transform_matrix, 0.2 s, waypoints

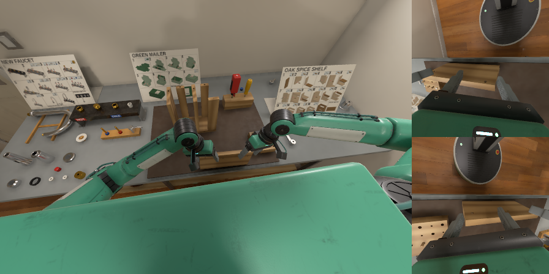R 348 -239 142, -8 32 -94, -22 92 33, 80. L 351 -51 145, -9 -31 -94, 25 91 -33, 81. Base. Head -9 58. Camera 122 -12 706, 52 -8 -85, -15 -99 0
right matrix: -0.972 -0.219 -0.081 0.348 -0.233 0.918 0.322 -0.239 0.004 0.332 -0.943 0.142; gripper: 0.080
left matrix: -0.964 0.251 -0.092 0.351 0.268 0.911 -0.314 -0.051 0.005 -0.328 -0.945 0.145; gripper: 0.081
base: 0.000 0.000 0.000
head: -0.150 1.015

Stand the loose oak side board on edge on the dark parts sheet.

right matrix: -0.971 -0.225 -0.083 0.345 -0.240 0.912 0.333 -0.236 0.001 0.343 -0.939 0.143
left matrix: -0.962 0.256 -0.095 0.349 0.273 0.905 -0.325 -0.053 0.002 -0.339 -0.941 0.145; gripper: 0.080
